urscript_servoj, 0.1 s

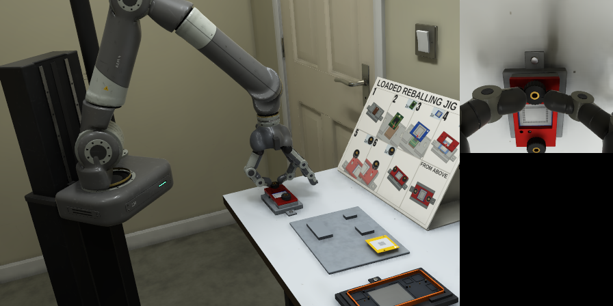R joints -38 18 -6 120 -10 50 -25, 439 244 46, 0 0 -100, 74 67 0, 16, tips 0 -22 159, 30 103 172, 0 17 161, -30 102 173. Torso joints 661. Base. Camera 1037 -916 644, -50 79 -35, 86 49 -13
servoj([-0.6654, 0.3073, -0.1063, 2.0860, -0.1812, 0.8740, -0.4364])
rq_move(228)
set_thumb([0.000, -0.022, 0.159])
set_index([0.030, 0.103, 0.172])
set_middle([0.000, 0.017, 0.161])
set_ring([-0.030, 0.102, 0.173])
set_torso([0.661])
set_base([0.000, 0.000, 0.0000])

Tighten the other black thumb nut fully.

servoj([-0.7324, 0.3126, -0.1819, 2.0857, -0.1463, 0.8736, -0.2836])
rq_move(253)
set_thumb([0.000, -0.004, 0.148])
set_index([0.030, 0.099, 0.174])
set_middle([0.000, -0.010, 0.144])
set_ring([-0.030, 0.099, 0.174])
set_base([0.000, 0.000, 0.0001])
